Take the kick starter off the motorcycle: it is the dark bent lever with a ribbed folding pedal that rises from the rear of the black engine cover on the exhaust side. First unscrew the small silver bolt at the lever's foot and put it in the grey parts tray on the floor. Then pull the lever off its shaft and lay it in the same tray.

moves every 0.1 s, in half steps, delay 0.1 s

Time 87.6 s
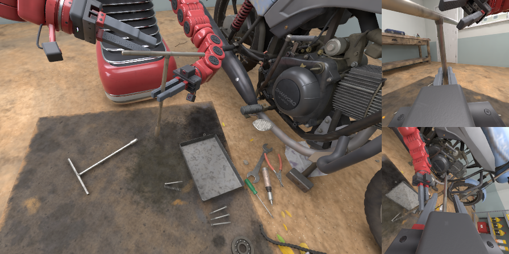C549 R479553353589543511542427446040e394528389 L481582346438487423423495563010e510576445

R444492516526516507500e457506518 L517512520503496486500
R474508525530518507500e477512527 L526522529505494478500
R500524531535520507500e493516530 L536532539506492471500
R510530534537522508500e501516534 L541532543506492467500
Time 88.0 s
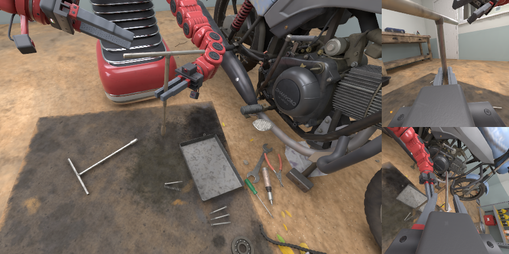C549 R471552355589545509538438432040e388530394 L485586350439497421421502561010e510580452

R513534536536522509500e511524535 L542536546507492465500
R513534536536522509500e520534535 L543536544508492463500
R514534534536524509500e530540538 L544538545508492463500
R514534534536524509500e536542539 L544536545507492465500
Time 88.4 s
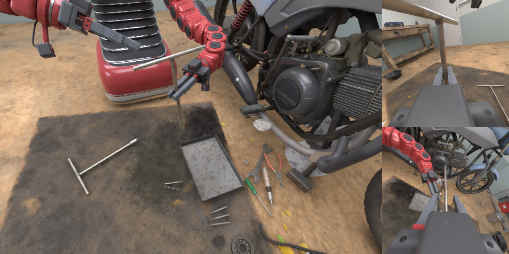C549 R473558361588547507531455416040e390533399 L492592357444512418420516557010e511583460

R515532532534524508500e543540538 L546536546507490465500
R517532533534522508500e556542540 L546538546508490463500
R517532533534522508500e568544542 L547532544506492462500
R516536535536522509500e574544540 L546536546508492463500
